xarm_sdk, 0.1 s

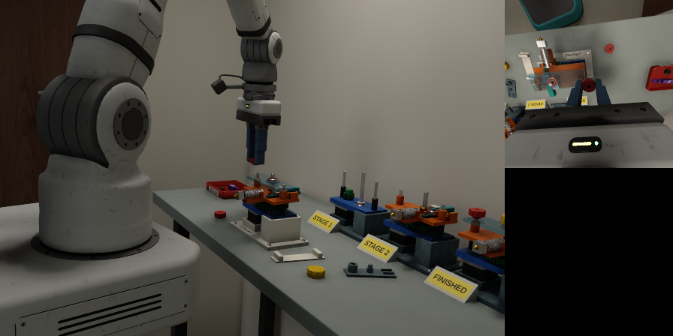R 488 180 147, 0 -1 -100, 22 97 -1, 24. Base. Camera -233 -660 349, 63 75 -20, 77 -64 5
arm.set_servo_cartesian([487.5, 179.9, 146.8, -179.6, -0.2, 167.0])
arm.set_gripper_position(184)
base.move(0.0, 0.0, 0.0)

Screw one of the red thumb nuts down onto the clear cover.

arm.set_servo_cartesian([483.0, 167.9, 143.5, -179.6, -0.4, 185.0])
arm.set_gripper_position(0)
